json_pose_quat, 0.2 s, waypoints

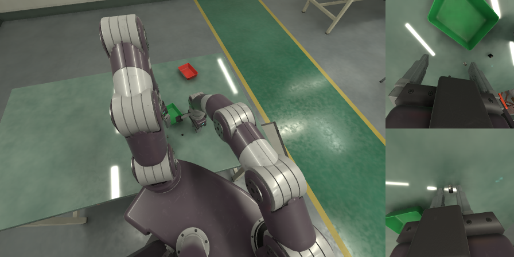R 371 230 23, 0 0 -100, -50 -87 -1, 30. L 289 398 73, 0 0 -100, 0 -100 0, 94. Camera -2 36 777, 42 24 -88, 50 -86 0
{"right": {"position": [0.371, 0.230, 0.023], "rotation": [0.003, -0.966, 0.258, -0.001], "gripper": 0.030}, "left": {"position": [0.289, 0.398, 0.073], "rotation": [0.001, 1.000, 0.000, -0.001], "gripper": 0.094}}

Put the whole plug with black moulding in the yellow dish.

{"right": {"position": [0.371, 0.228, 0.017]}, "left": {"rotation": [0.000, 1.000, 0.000, 0.000]}}
